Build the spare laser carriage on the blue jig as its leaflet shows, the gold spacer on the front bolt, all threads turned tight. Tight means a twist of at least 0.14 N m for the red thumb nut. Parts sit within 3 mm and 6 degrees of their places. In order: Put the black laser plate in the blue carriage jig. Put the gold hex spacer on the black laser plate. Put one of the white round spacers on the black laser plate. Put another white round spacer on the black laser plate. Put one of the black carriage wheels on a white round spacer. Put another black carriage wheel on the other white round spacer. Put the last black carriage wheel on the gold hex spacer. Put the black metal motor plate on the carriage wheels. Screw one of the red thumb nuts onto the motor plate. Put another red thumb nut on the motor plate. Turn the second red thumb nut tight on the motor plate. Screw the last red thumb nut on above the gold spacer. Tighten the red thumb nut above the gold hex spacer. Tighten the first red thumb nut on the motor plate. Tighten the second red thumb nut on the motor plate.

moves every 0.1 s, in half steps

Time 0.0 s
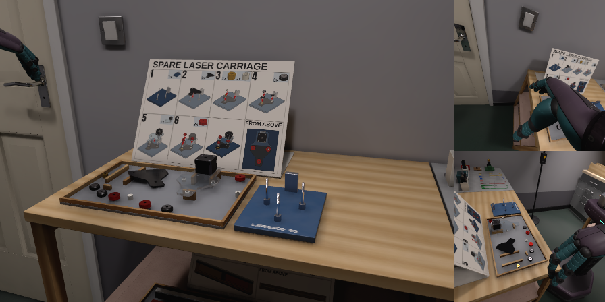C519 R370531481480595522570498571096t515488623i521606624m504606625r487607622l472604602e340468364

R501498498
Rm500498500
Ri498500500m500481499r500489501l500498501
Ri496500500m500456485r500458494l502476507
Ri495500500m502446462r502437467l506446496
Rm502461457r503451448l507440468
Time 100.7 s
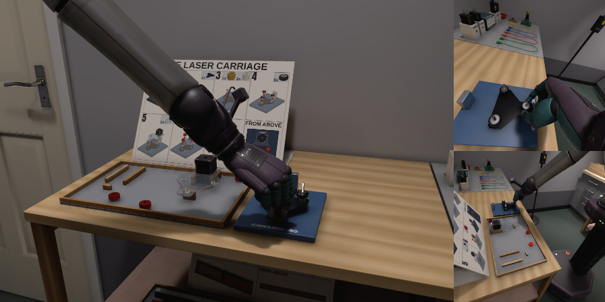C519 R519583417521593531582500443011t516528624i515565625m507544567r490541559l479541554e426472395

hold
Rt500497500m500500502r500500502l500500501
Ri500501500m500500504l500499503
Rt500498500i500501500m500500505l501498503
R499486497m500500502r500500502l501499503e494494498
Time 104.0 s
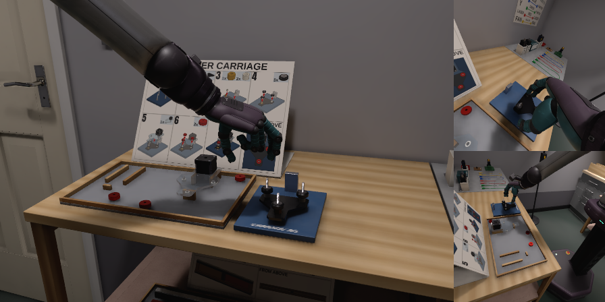C519 R507565435515597521599486496059t515511624i523586626m506585625r490540565l478539559e417460388

R456490567477426494500t500498500i500498500r500500501
R456492567479424495500i500499500l500500501
R456494567480424498500
R456496567481424499500
R456496567483424500500
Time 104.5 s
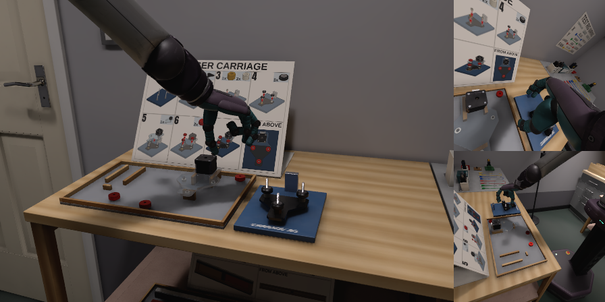C519 R498564448508599511587487548060t515510624i523584626m506585625r490540566l478539560e427457379

R457496570484424501500e637522417
R457496570485424504500e648546420
R455500573487424505500
R455502573488426506500
R458512568491438506500
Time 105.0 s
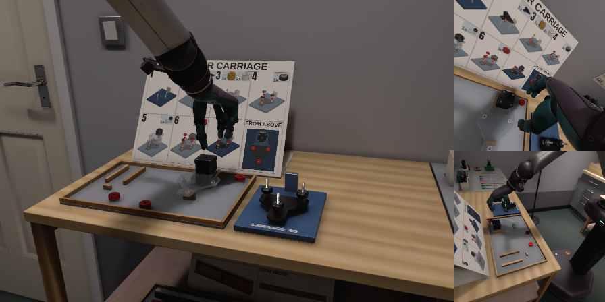C519 R489565463503600503551496586060t515510624i523584626m506585625r490540566l478539560e453466365

R464522555494452505500e591598487
R475532536497470505500
R486536517
R494528505
hold
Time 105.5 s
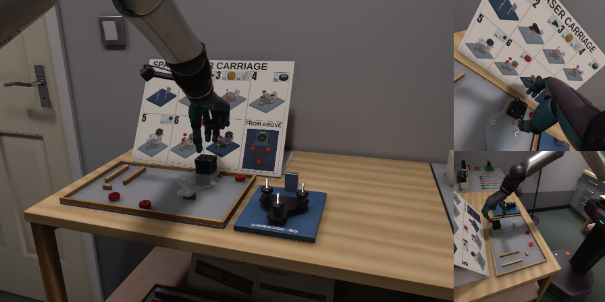C519 R484571470500600500531500595060t515510624i523584626m506585625r490540566l478539560e465479365

hold
hold
hold
R498514499
R498530499500502500500
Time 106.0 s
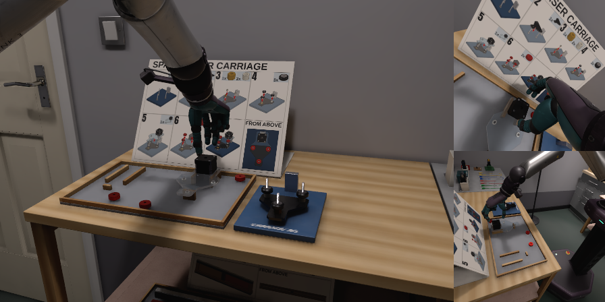C519 R484573470500600500531500595060t515510624i523584626m506585625r490540566l478539560e466480365

R498544499
R498548499
R498542499
R498530499
R498518499
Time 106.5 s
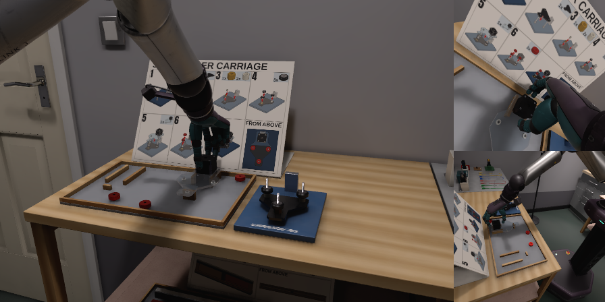C519 R484581470500600500532500595060t515510624i523584626m506585625r490540566l478539560e466483368

hold
hold
hold
hold
Rt500505500i500496500m500495500
hold
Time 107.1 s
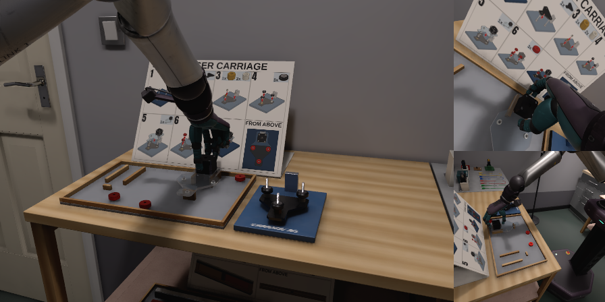C519 R484582470500600500532500595055t515512624i523582626m506582625r490540566l478539560e466484368

Rt500505500i500495500m500495500
Rt500504500i500495500m500495500
Rt500504500i500495500m500495500
Rt500504500i500495500m501495500
Rt500504500i500494500m501495500
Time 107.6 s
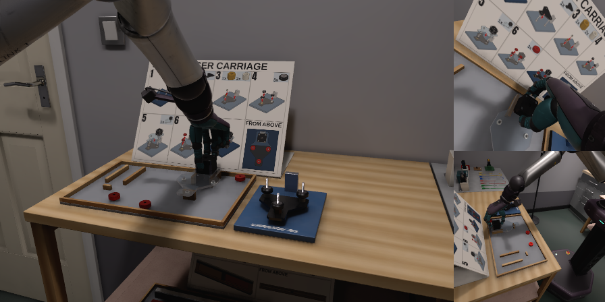C519 R484582470500600500532500595042t515518624i523575626m506575625r490540566l478539560e466484368

Rt500504500i500498500m500499500
Rt500499500i500500499m500501500
Rt501515497i499492498m499492498r500500498l501500499
Rt503530491i498483496m499484495r500500497l501500497
Rt504541484i498477494m499478492r500500497
Rr500500497l501500497
Rt504541484i498477494m500479492r500500497
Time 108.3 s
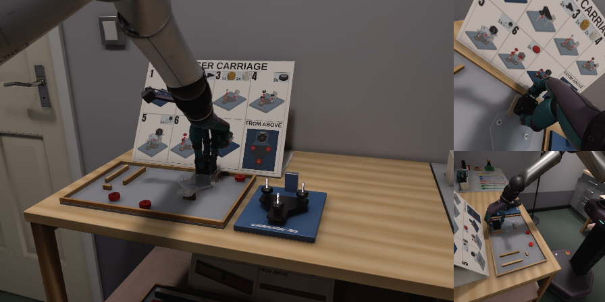C519 R484582470500600500532500595036t515522624i524572625m506573625r490540562l479539556e466484368

Rr500500497l501501498
Rt504541483i498477493r500500497l500500498
R499494497
R499486497r500501497l500500498
R499468497
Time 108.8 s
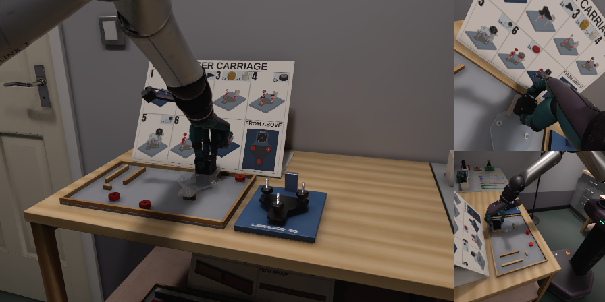C519 R484581470500600500532500595036t515521624i525572625m507573625r490540558l479539553e466484368

R498442499e493476485
R498428499t506541483r500501499l500501499
R498428499
R498446499
Rr499501499l500501499
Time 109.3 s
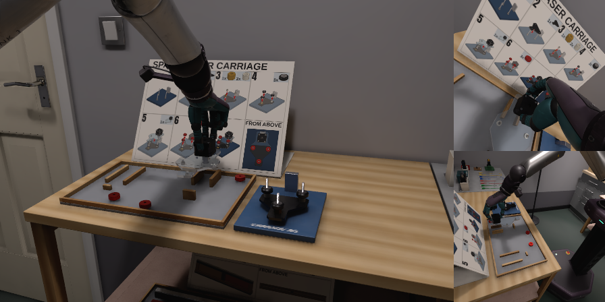C519 R484570470500600500532500595036t515521624i525572625m507572625r490542557l478541552e465479365

hold
hold
hold
R499474497
R499452497
R499428497
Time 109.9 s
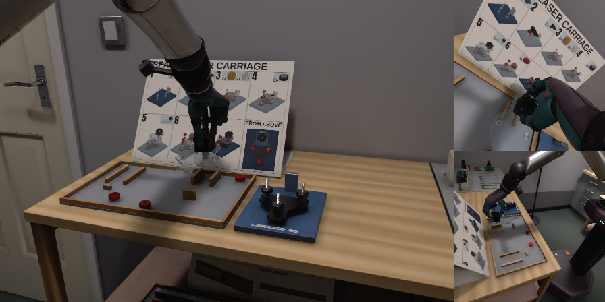C519 R484567470500600500532500595036t515521624i525572625m507572625r490542556l478541551e465478363

R499418497
R498426499
R498442499
R498462499
hold
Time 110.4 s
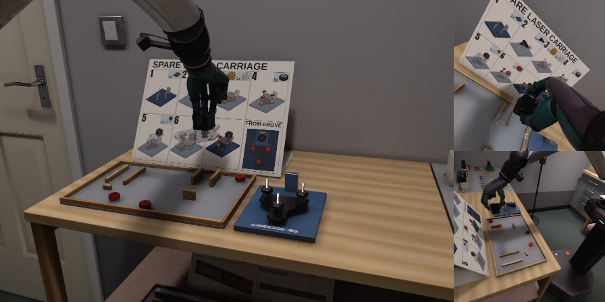C519 R484554470500600500532500595036t515521624i525572625m507572625r490542556l478541551e464474360

hold
hold
hold
R501492496503502492500
R503486492507502486500
R508478488513504477500t506542483m498479492r500501499
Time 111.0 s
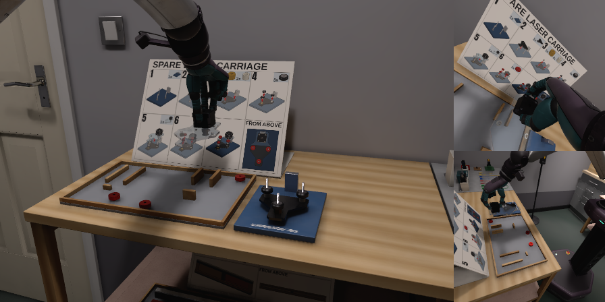C519 R484553470502600501532499595036t515521624i525572625m507572625r490542556l478541551e463472360

R517472482516504473500
R523468477522504471500
R531468473525502474500
R536472469528498480500
R537480467528494488500
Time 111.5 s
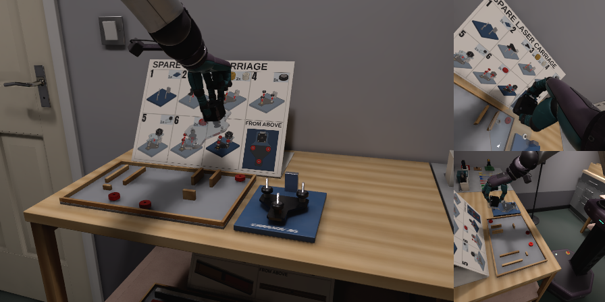C519 R490548467521597516533478592036t517521624i524572625m506572625r490543556l478541551e452460358

R548482462528492495500
R563486454528488502500e488488492
R579492445525486510500e524508480
R590506440516486519500e537522489
R590522440504486522500e535532509
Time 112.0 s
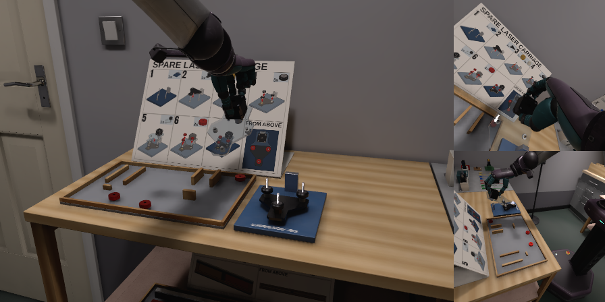C519 R503546460517592535526462589036t517521624i524572625m506571625r490543556l478541551e449458356

R588534446489488524500
R584542449477492523500
R578544454468498519500
R570544458464504514500
R561540464463510511500t503542482m499481492
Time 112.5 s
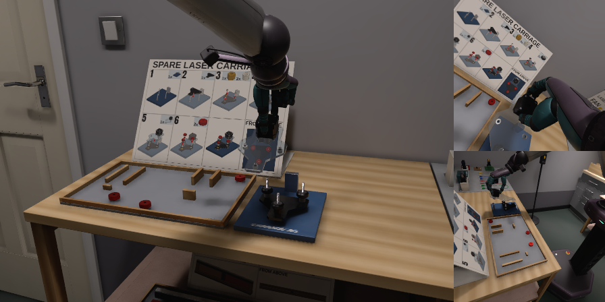C519 R520554450502597522526478594036t517521624i524572625m506571625r490543556l478541551e453466365

R554536471464512507500
R546530476466514503500
R537526482473512501500
R523528487481510499500
R513532492
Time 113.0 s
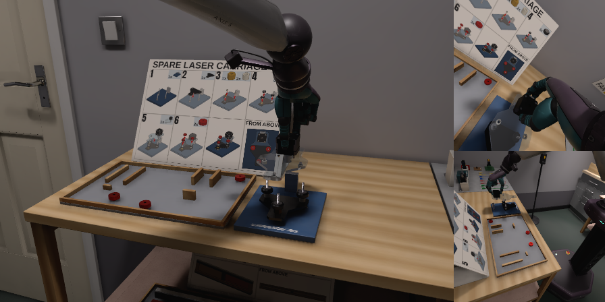C519 R528561445500600503534498594036t516521624i524572625m506572625r490543556l478541551e454473376

R503534495
R499532497
hold
R498508499t503542483i497477493m500481493
hold
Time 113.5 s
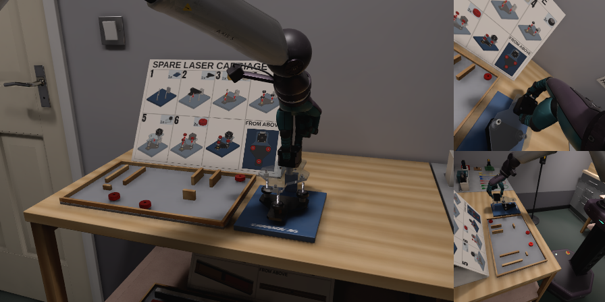C519 R529568444500600500535500593036t516521624i524572625m506572625r490543556l478541551e455476377

hold
hold
hold
R499498497499496502500
R501502496498494503500
R501506496498494503500
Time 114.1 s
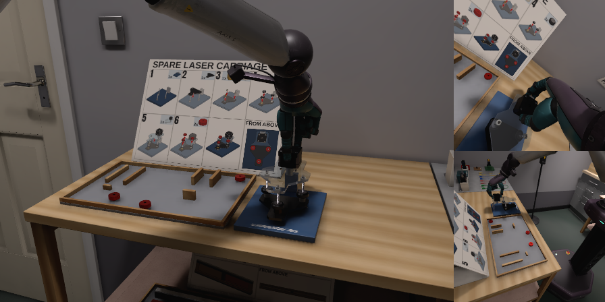C519 R530568444499600499534501594036t516521624i524572625m507572625r490543556l478541551e456477377

R499508497
R498510499
R498510499
R497514498
R498496499
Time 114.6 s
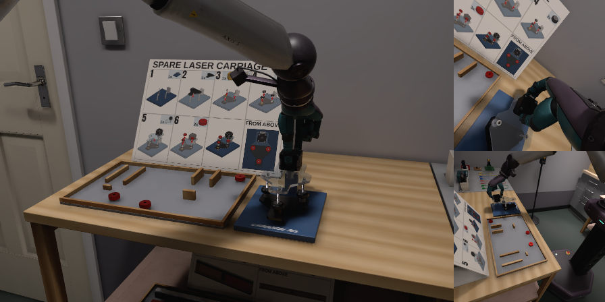C519 R530570444499600498533502594036t515522624i524572625m507572626r490543556l478541551e457478377

hold
Rt503541483m499479491
hold
hold
hold
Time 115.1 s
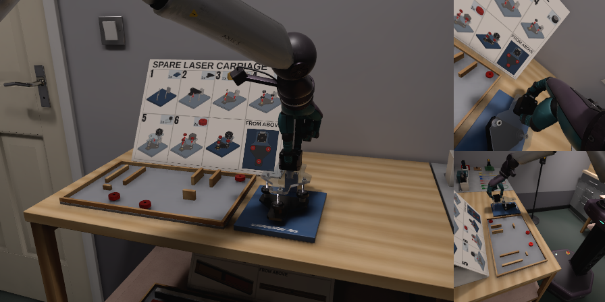C519 R530570444498600498533502594036t515522624i524572625m508572626r490543556l478541551e457478377

hold
R498492496
R498488496
R497484498
R498482499
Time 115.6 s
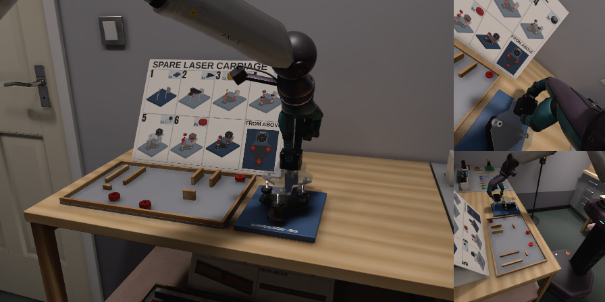C519 R530569444498600499533502594036t514522624i524572625m508573626r490543556l478541551e456477377

R498484499t506541483
R498488499
hold
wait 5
R496496499
hold
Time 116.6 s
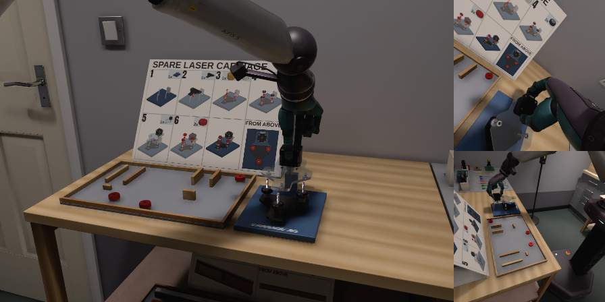C519 R530567444498600499533502594036t515522624i524572625m508573626r490543556l478541551e456477377

Rt507541483
hold
hold
hold
R499500497502502501500
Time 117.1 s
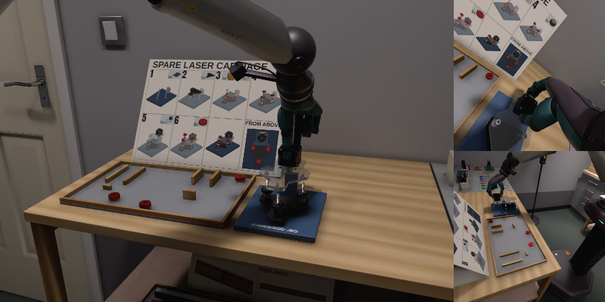C519 R529567444499600499533502594036t517521624i524572625m508572625r490543556l478541551e456477377

R501506496502504501500
R501510496
R499512497
R498510499
R498510499
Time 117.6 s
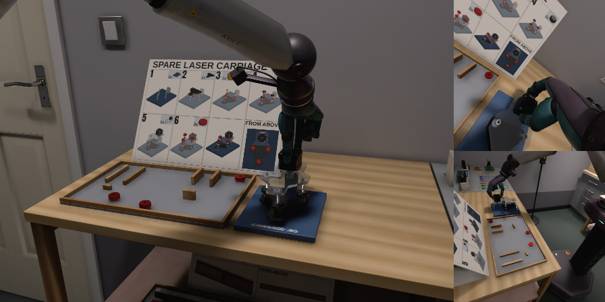C519 R530569444498600500534501594036t517521624i524572625m508572625r490543556l478541551e457478377

R497512498
R497514498
R497516498t503541483m498480492
R499494497
hold
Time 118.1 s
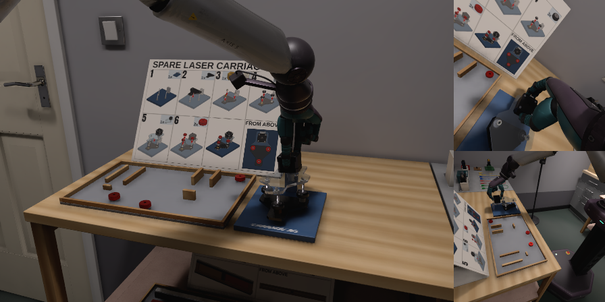C519 R529571444498600499534502594035t518522624i524573626m508572625r490543556l478541551e457478377

hold
hold
hold
hold
hold
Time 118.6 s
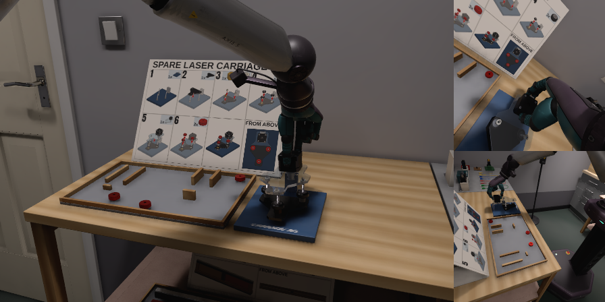C519 R530570444498600499534502594036t518522624i524573626m507572625r490543556l478541551e457478377

R498492499t502540483
R498488499
R498484499
R498482499
R498480499
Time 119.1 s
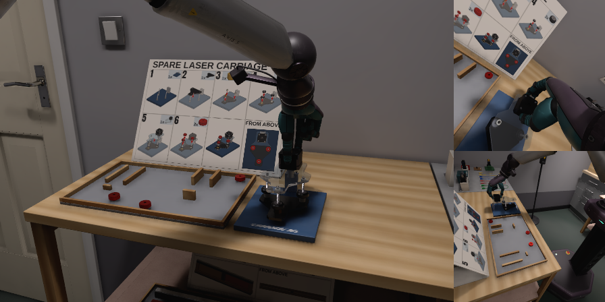C519 R530569444498600499534501594036t516522624i524572626m507572625r490543556l478541551e456477376

R497482498
hold
hold
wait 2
R498496499502500501500
R498498499503498502500
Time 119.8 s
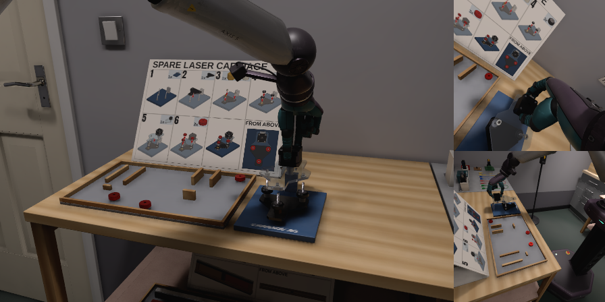C519 R530567444498600500534501594036t516522624i524572626m507572625r490543556l478541551e456476376

R498502499503496502500
R499504497504494501500
R499506497t502541483
R499506497502498501500
R498508499
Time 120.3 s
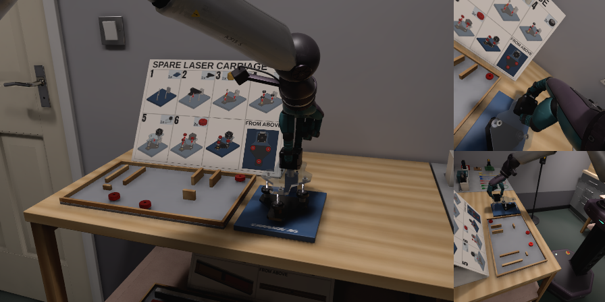C519 R530569444497600502532499595036t515522624i524572626m507573625r490543556l478541551e458478375

R498510499
R497512498
R497516498
R498496499
hold
